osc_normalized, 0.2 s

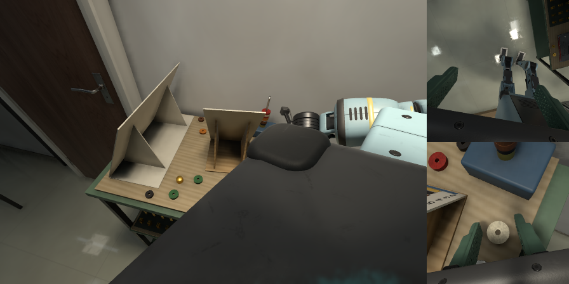R 292 -564 51, 49 -23 -84, -41 -91 1, 47. L 260 240 389, 0 0 -100, 0 -100 0, 110. Base. Head -46 46. Camera 115 -58 556, 49 -50 -71, -72 -70 0

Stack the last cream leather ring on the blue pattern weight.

[-0.004, -0.001, -0.007, -0.002, 0.002, 0.011, 0.14, 0.000, 0.000, 0.000, 0.000, 0.000, 0.000, -1.00, 0.000, 0.000, 0.000, 0.000, 0.000]
